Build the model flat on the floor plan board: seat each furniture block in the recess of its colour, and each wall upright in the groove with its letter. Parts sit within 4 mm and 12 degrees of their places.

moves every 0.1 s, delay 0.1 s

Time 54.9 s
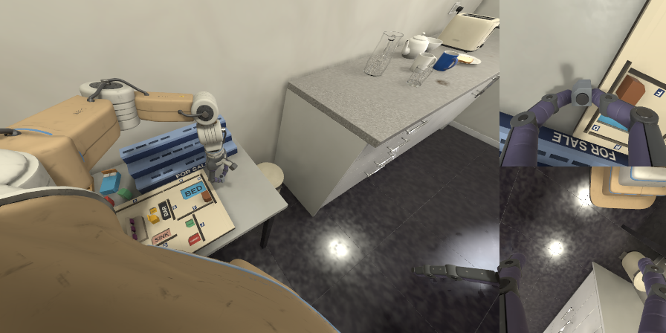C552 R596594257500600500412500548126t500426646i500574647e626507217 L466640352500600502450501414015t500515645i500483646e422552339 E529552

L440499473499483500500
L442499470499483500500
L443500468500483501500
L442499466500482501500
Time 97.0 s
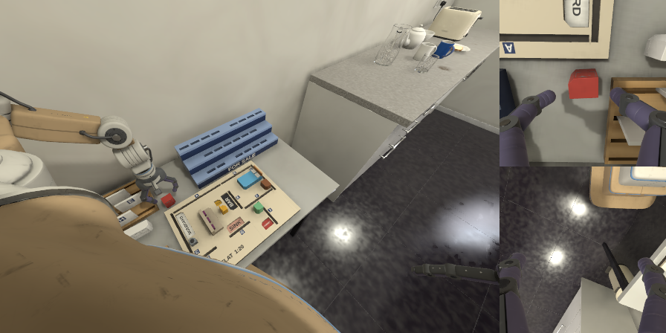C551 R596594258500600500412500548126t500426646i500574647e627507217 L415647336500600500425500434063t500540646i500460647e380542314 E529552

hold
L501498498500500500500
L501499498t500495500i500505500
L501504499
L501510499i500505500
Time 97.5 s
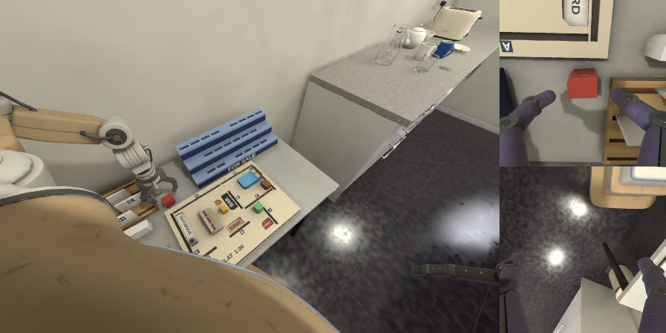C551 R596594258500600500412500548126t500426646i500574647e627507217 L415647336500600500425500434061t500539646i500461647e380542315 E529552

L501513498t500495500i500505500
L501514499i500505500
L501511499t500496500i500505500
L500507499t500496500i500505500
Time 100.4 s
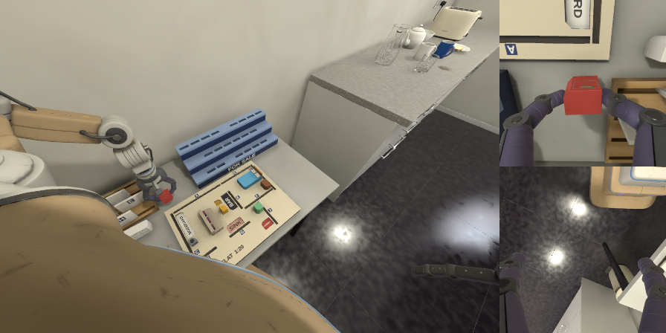C551 R596594258500600500412500548126t500426646i500574647e627507217 L417642336500600500423500436033t500525645i500476646e379540313 E529552

L524485494499522500500
L531494492499529501500
L537498491500534501500
L541499490500537500500e530507529
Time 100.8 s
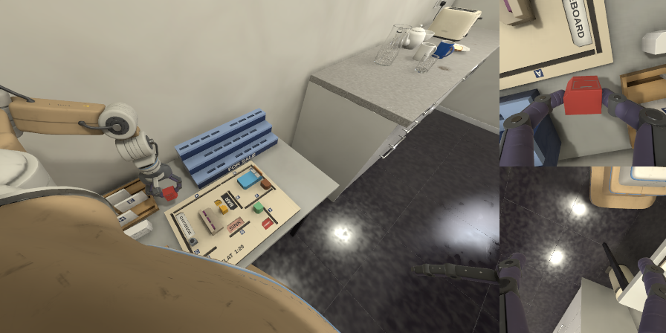C551 R596594258500600500412500548126t500426646i500574647e627507218 L426637334500600500408500462033t500525645i500476646e383541318 E529552

L541499489500538500500e533506529
L541499489500538500500e538507528
L542499489500539500500
L542498489500538500500e546501526
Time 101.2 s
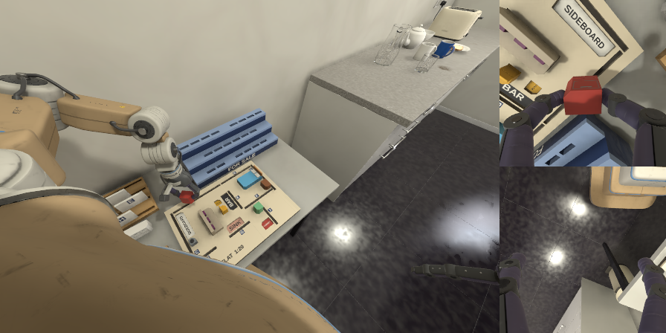C551 R596594258500600500412500548126t500426646i500574647e626507217 L443637330499600500401499517033t500525645i500476646e396545330 E529552

L541499489500538500500e549497523
L542499489500539500500e553495520
L541499489499538500500e550496515
L541498490500538500500
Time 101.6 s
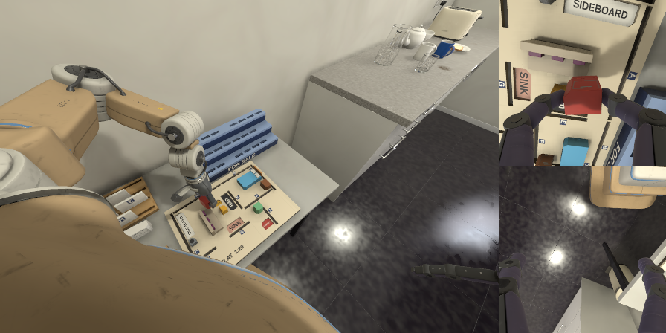C551 R596594258500600500412500548126t500426646i500574647e626507217 L461638326499600501427499568033t500525645i500476646e417544340 E529552

L540498490500538499500
L541499489500538499500e549493503
L541499489500538499500e550490500
L540498490500538500500e547494496
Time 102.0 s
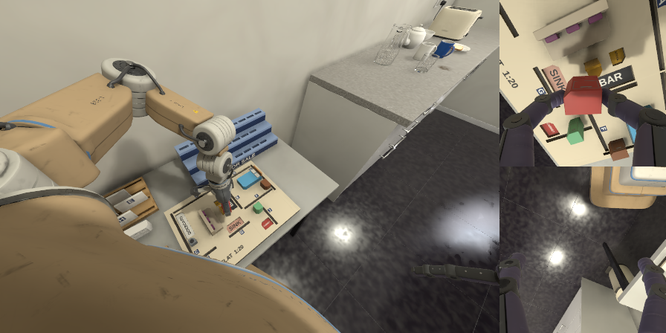C551 R596594257500600500412500548126t500426646i500574647e626507217 L482638321500600501483499599033t500525645i500476646e444542343 E529552

L540498490500538500500e544497493
L541498490500538499500
L540500490500538499500
L538501490500537499500
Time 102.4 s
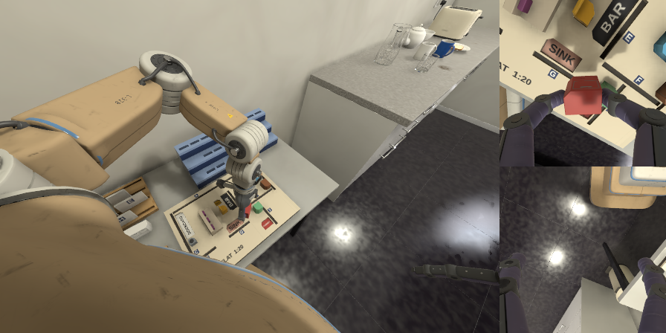C551 R596594257500600500412500548126t500426646i500574647e626506217 L497637317500600500532500595033t500525645i500476646e457541340 E529552

L532507492500532499500
L527514493500526499500
L517520495500518499500
L509523497501511499500
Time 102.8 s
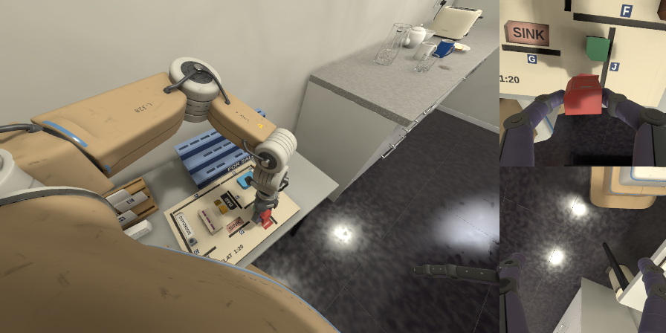C551 R596594257500600500412500548126t500426646i500574647e626506217 L512641314500600500572500569033t500525645i500476646e471542334 E529552

L503518499
L500512499
hold
hold
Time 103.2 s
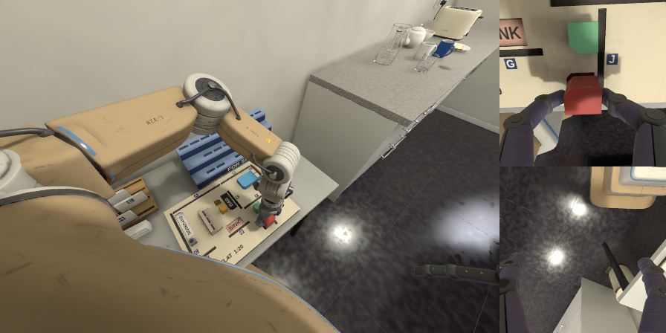C551 R596594257500600500412500548126t500426646i500574647e626506217 L515649313500600500579499562033t500525645i500476646e474548332 E529552

L498499500
hold
hold
hold
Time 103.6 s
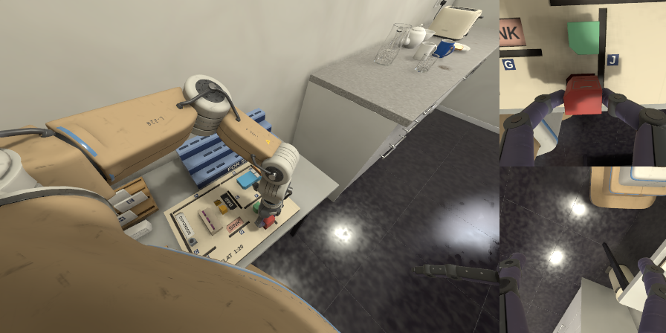C551 R596594257500600500412500548126t500426646i500574647e626506217 L514649313501600500579499562033t500525645i500476646e474548332 E529552

hold
L497499500
hold
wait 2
L499499498500501500500
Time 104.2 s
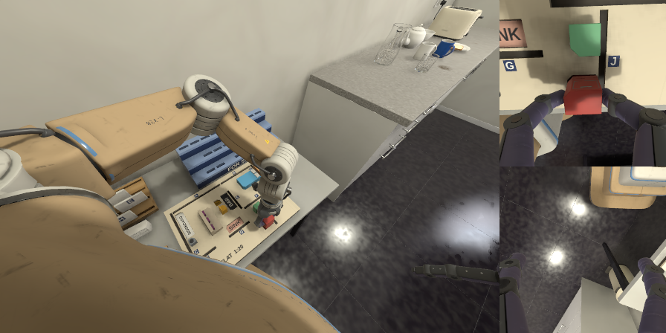C551 R596594257500600500412500548126t500426646i500574647e626506217 L514649314501600500578499562033t500525645i500476646e474548332 E529552

L498498498
hold
hold
hold
L499501499
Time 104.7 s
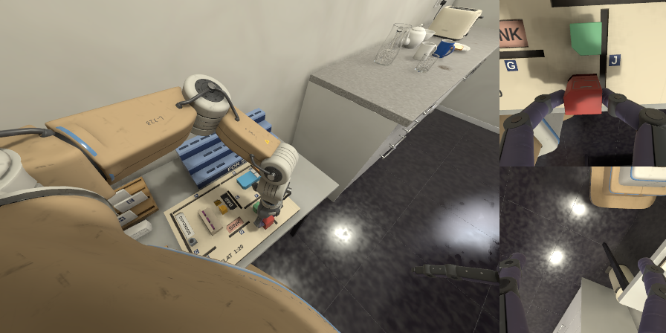C551 R596594257500600500412500548126t500426646i500574647e626506217 L514649313501600500579499561033t500525645i500476646e474548332 E529552

L499502499500500501500
L498503499
L499503500
L499504500
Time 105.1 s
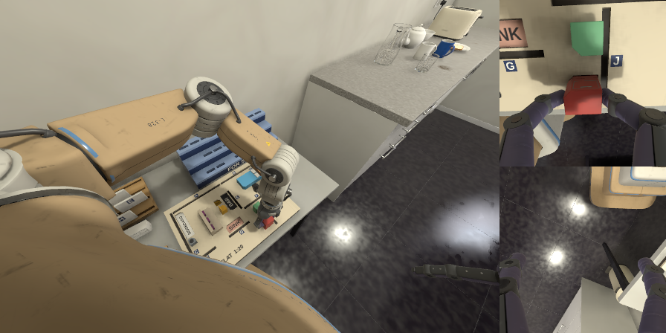C551 R596594257500600500412500548126t500426646i500574647e626506217 L514651313500600500579500561033t500525645i500476646e474549331 E529552

L499505500
hold
hold
hold
Lt500478492i500532487
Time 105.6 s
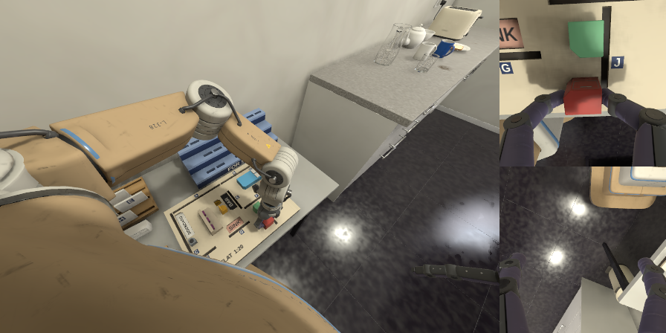C551 R596594258500600500412500548126t500426646i500574647e626506217 L514652313500600500579500561034t500525645i500475646e475550331 E529552

Lt500492498i500512497
Lt500501500i500499500
Lt500503500i500497500
L498500499t500505500i500496500
Lt500507500i500494500
hold
Lt500503500i500497500
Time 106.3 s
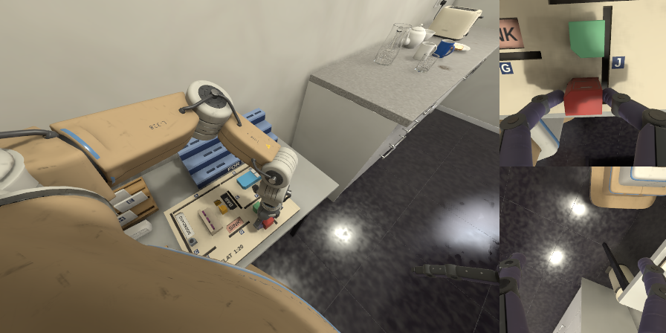C551 R596594258500600500412500548126t500426646i500574647e626506217 L514653313500600500579500561043t500530645i500471646e475550331 E529552

L499497500t500500501
L499491500
L499484499
L499481499
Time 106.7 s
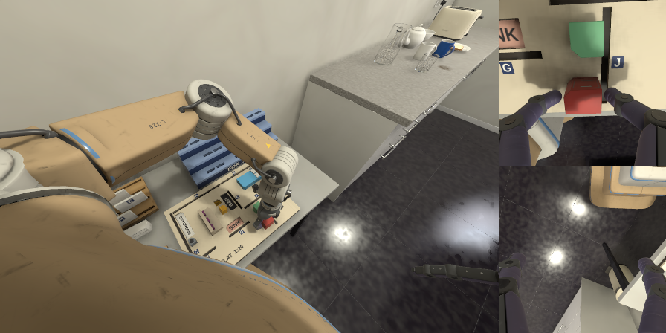C551 R596594257500600500412500548126t500426646i500574647e626506217 L514651313500600500579500561048t500533646i500468646e474549331 E529552

L499482500
L499488500
hold
hold
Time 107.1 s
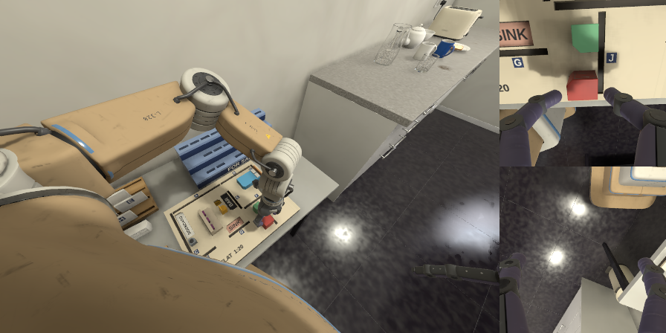C551 R596594257500600500412500548126t500426646i500574647e626506217 L514645313500600500579500561048t500533646i500468646e474545333 E529552

hold
L493492501500499500500t500495500i500505500
L486486504500496500500
L474488509500493499500t500495500
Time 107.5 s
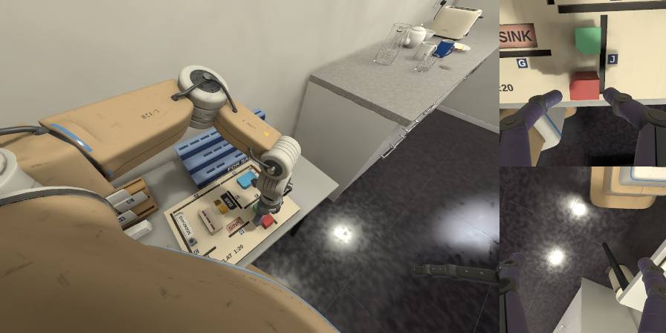C551 R596594257500600500412500548126t500426646i500574647e626506217 L512643314500600500578500562044t500531646i500470646e473544333 E529552

L463493512500490500500t500495500i500505500
L450496515500487500500t500499500i500501500
L442498517500485500500t500493498i500509498
L438499516500484500500t500498500i500503500
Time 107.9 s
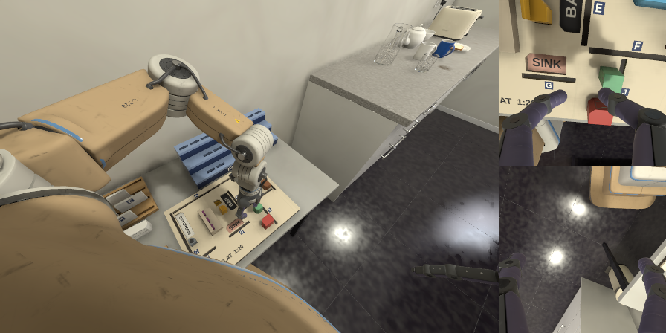C551 R596594257500600500412500548126t500426646i500574647e626506217 L495640319500600501567499574035t500526646i500474646e458542340 E529552

L437499514500484500500t500493498i500508498
L436499511500485501500t500501501i500498501
L436499509499486501500i500498501e433494494
L435499507499486501500e432495486
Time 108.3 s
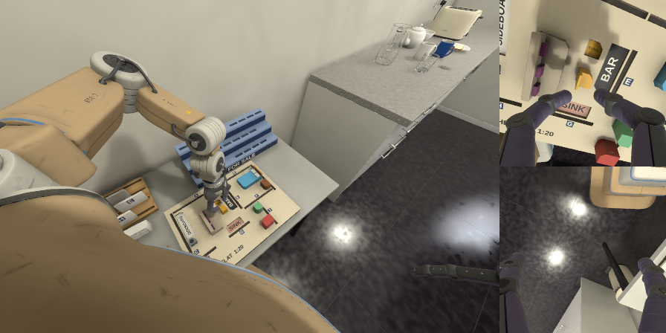C551 R596594257500600500412500548126t500426646i500574647e626507217 L465640326500600500546500589028t500522646i500478646e424541342 E529552

L434499505500485500500e429495477
L434499502500485500500t500501500e429501466
L436499500500486500500
L436499498500487501500
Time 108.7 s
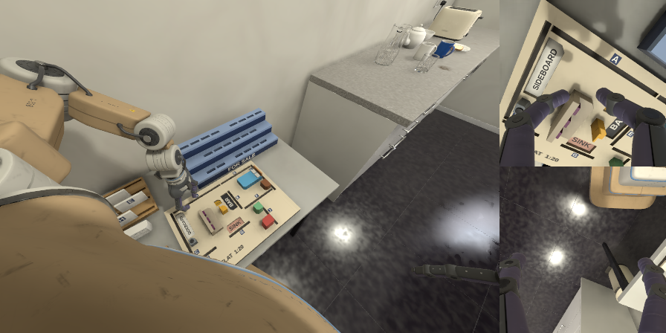C551 R596594257500600500412500548126t500426646i500574647e627507217 L441640327501600500529500596030t500524646i500477647e400540332 E529552

L434499495500486501500
L435499493501486501500
L437499491501487501500
L436498488500486501500
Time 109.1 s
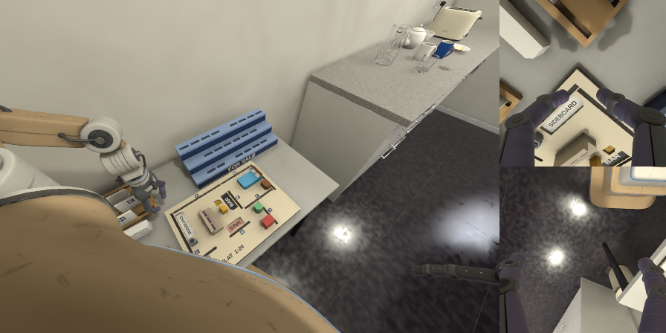C551 R596594258500600500412500548126t500426646i500574647e627507217 L414641325500600500509500600031t500524646i500477647e376539309 E529552

L437498487500486500500
L437499484500486500500e485496447
L438499482500487501500e490497453
L440499479500487501500e495496460
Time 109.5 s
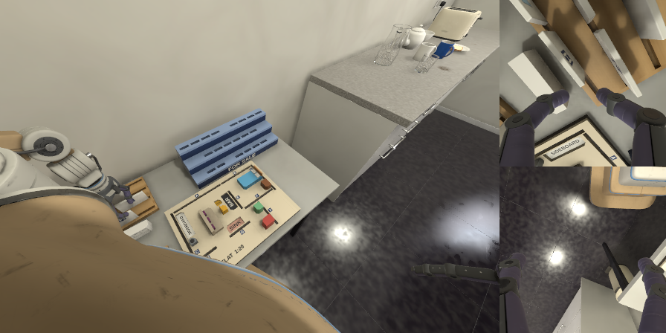C551 R596594258500600500412500548126t500426646i500574647e627507218 L387641320501600500488500599031t500524646i500477647e366537285 E529552

L440498477500487501500e497495467
L441498475500486501500e499496473
L442498473500486501500
L444499471501486501500
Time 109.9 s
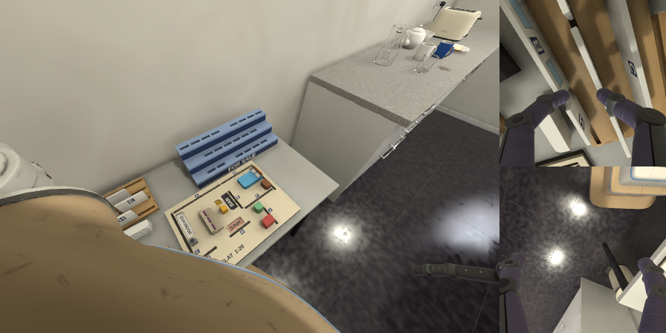C551 R596594258500600500412500548126t500426646i500574647e627507218 L361640310501600500469501595031t500524646i500477647e365536270 E529552

L445499469501486501500
L447498466500486501500e501503492
L449498465500487501500e499509494
L456498468500488501500e501510499
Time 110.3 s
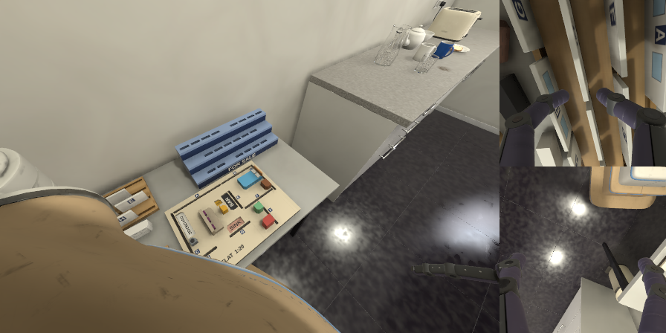C551 R597594258500600500412500548126t500426646i500574647e627507218 L337641297500600500450500586031t500524646i500477647e365535265 E529552

L464499471500489501500
L475499479500492501500
L485500487500496501500
L494500495
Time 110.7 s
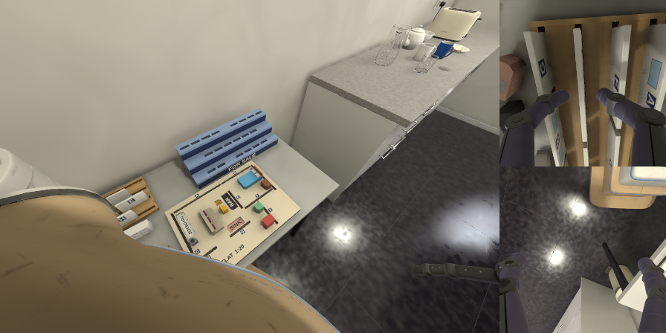C551 R597594258500600500412500548126t500426646i500574647e627507218 L324641286500600500438500579031t500524646i500477647e365539266 E529552

L499499498500499500500
hold
hold
hold
hold
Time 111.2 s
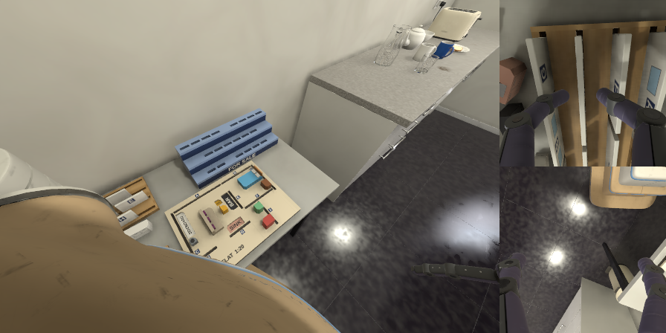C551 R597594258500600500412500548126t500426646i500574647e627507218 L323641286500600500438500578031t500524646i500477647e365540266 E529552

hold
L502498499
hold
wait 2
L500505498500500501500t500495500i500505500
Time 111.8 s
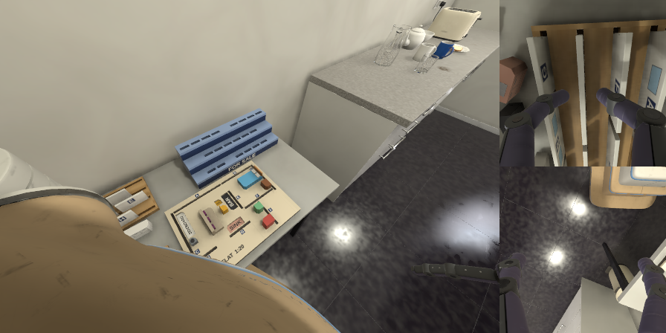C551 R597594258500600500412500548126t500426646i500574647e627507218 L323641286500600500438500578031t500524646i500477647e365540266 E529552

L501511498
L501514498t500495500i500505500
L501515498t500495500i500505500
L500512499t500495500i500505500e502516504
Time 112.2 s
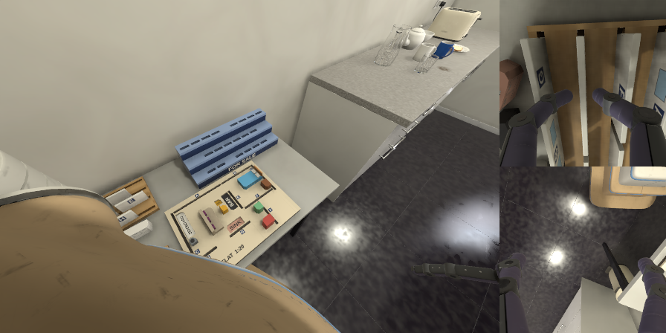C551 R597594258500600500412500548126t500426646i500574647e627507218 L323647285500600500438500578020t500518646i500482647e366544267 E529552

L500507499t500495500i500505500e501513503
Lt500495500i500505500
Lt500495500i500505500
Lt500495500i500505500
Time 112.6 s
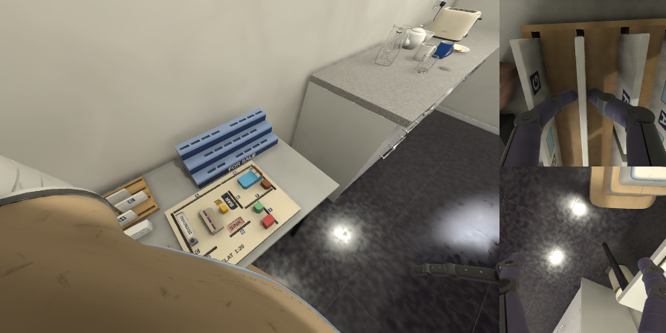C551 R597594258500600500412500548126t500426646i500574647e627507218 L323649285500600500438500578009t500513646i500487647e366548268 E529552

L501499499t500495500i500505500
Lt500495498i500507497
Lt500485492i500522488
Lt500476486i500535477
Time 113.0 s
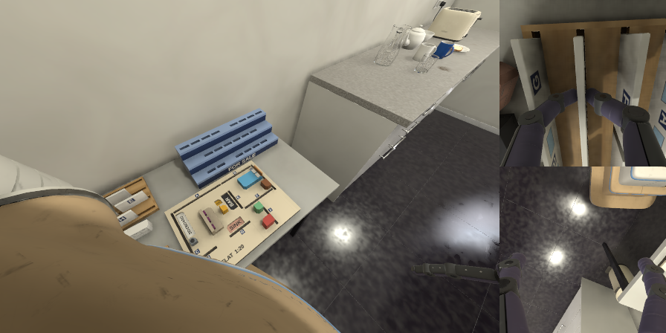C551 R597594258500600500412500548126t500426646i500574647e627507218 L323649285499600500438500578004t500510646i500489647e366547268 E529552

Lt500474483i500538473
Lt500474484i500538474
hold
hold
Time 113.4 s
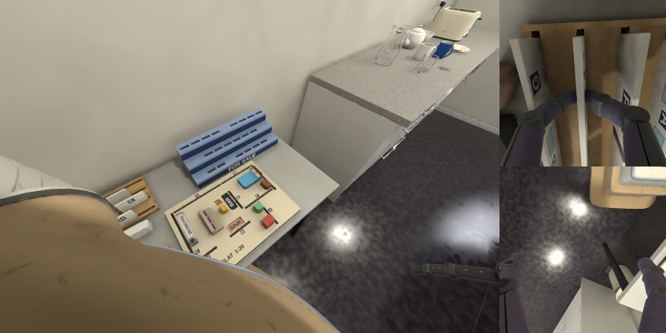C551 R597594258500600500412500548126t500426646i500574647e627507218 L323649285499600500438500578001t500508645i500490646e366548268 E529552

L500491498
L500482498
L501470499
L502461499
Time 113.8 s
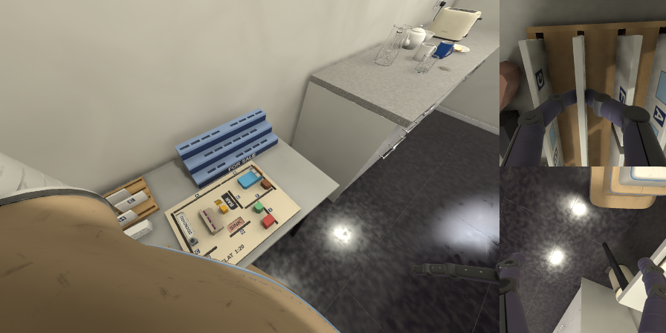C551 R597594258500600500412500548126t500426646i500574647e627507218 L323644285499600500438500578001t500508645i500490646e366545266 E529552

L505463500500499500500
L510471503500498499500
L520484507500496499500
L531494512500493499500e502499482
